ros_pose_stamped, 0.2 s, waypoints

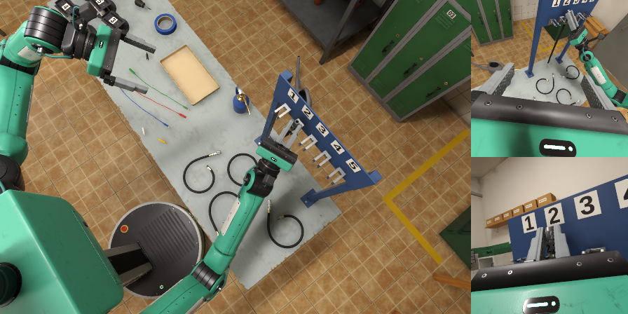R 769 -63 552, 77 29 57, 37 -93 -3, 15. L 528 254 665, 61 -60 -52, -64 -76 11, 110. Camera 478 -174 1288, 14 18 -97, 80 -60 0
right_pose: {position: {x: 0.7692, y: -0.0630, z: 0.5525}, orientation: {x: -0.458, y: -0.074, z: -0.869, w: 0.174}}
right_gripper: {position: 0.0147}
left_pose: {position: {x: 0.5281, y: 0.2544, z: 0.6653}, orientation: {x: 0.826, y: -0.275, z: 0.442, w: 0.214}}
left_gripper: {position: 0.1100}

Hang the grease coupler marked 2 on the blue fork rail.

right_pose: {position: {x: 0.7687, y: -0.0628, z: 0.5524}, orientation: {x: -0.462, y: -0.077, z: -0.866, w: 0.172}}
right_gripper: {position: 0.0000}
left_pose: {position: {x: 0.5285, y: 0.2535, z: 0.6653}, orientation: {x: 0.827, y: -0.275, z: 0.442, w: 0.213}}
